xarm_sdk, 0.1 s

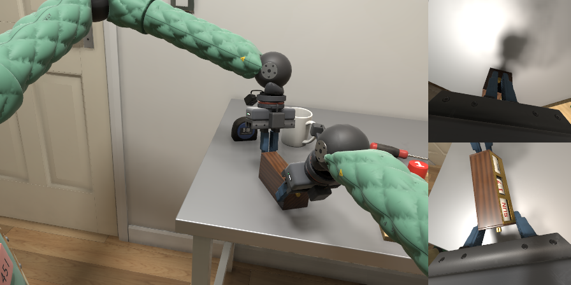R 707 69 34, 12 57 -82, 98 -20 0, 60. L 735 211 49, -9 -25 -96, 98 -20 -4, 9. Camera 203 -454 495, 44 78 -44, 88 -47 5
right.set_servo_cartesian([707.4, 69.2, 34.2, 180.0, -35.2, 78.3])
right.set_gripper_position(463)
left.set_servo_cartesian([734.9, 210.7, 48.9, -177.3, 15.0, 79.0])
left.set_gripper_position(73)

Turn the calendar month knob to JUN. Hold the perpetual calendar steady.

right.set_servo_cartesian([706.9, 69.8, 34.5, 180.1, -35.2, 78.1])
right.set_gripper_position(385)
left.set_servo_cartesian([733.2, 211.3, 48.5, -187.2, 15.1, 76.4])
left.set_gripper_position(0)
